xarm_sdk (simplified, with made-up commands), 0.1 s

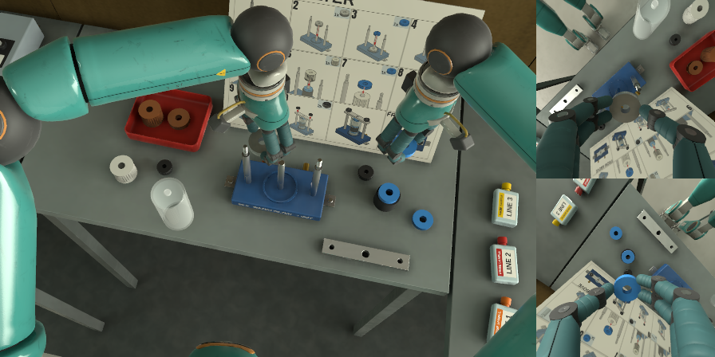R 518 -234 198, 0 0 -100, -65 76 0, 30, tips 0 -24 145, 12 22 146, -12 24 146. L 495 -8 203, 0 1 -100, 75 66 0, 36, tips 0 27 145, 12 -26 146, -12 -26 146. Base. Camera 116 -65 905, 40 5 -91, 13 -99 0
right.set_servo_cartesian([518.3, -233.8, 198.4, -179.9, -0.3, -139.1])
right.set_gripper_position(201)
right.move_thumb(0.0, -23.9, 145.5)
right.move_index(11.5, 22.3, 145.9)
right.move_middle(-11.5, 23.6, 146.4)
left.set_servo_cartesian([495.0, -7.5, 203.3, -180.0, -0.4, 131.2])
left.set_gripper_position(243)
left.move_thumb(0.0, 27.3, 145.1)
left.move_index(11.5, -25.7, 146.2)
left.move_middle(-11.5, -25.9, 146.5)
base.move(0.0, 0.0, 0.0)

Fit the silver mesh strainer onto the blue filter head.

right.set_servo_cartesian([518.3, -233.6, 198.5, -180.0, -0.2, -139.1])
right.set_gripper_position(98)
right.move_thumb(0.0, -18.6, 144.2)
right.move_index(11.5, 19.5, 145.1)
right.move_middle(-11.5, 18.6, 145.2)
left.set_servo_cartesian([493.6, -34.0, 201.3, -180.2, 0.1, 130.7])
left.set_gripper_position(144)
left.move_thumb(0.0, 21.3, 143.5)
left.move_index(11.5, -21.1, 145.5)
left.move_middle(-11.5, -20.5, 145.0)
